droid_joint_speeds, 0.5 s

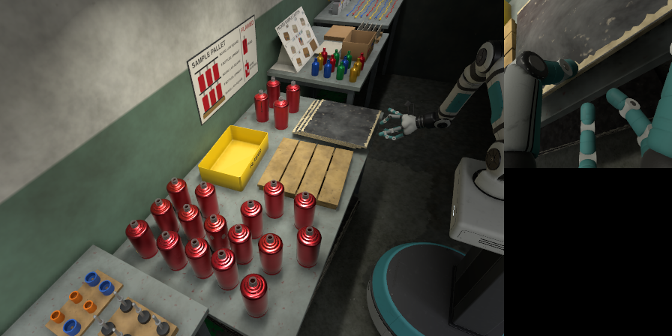R joints 70 54 105 99 58 23, 453 -458 74, 89 0 -46, -46 0 -89, 44, tips 0 -30 147, 113 -37 129, 18 24 147, -18 24 147, -113 -37 129. Torso joints 590. Base. Camera 390 937 1040, 39 -62 -69, -88 -47 -8

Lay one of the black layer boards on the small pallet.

[-0.07, 0.14, -0.18, 0.05, 0.00, 0.03, 0.78, 0.000, 0.005, 0.002, 0.003, 0.001, -0.003, -0.003, -0.004, 0.000, 0.003, -0.003, 0.000, -0.003, 0.001, -0.003, 0.000, 0.000, 0.000, 0.000]
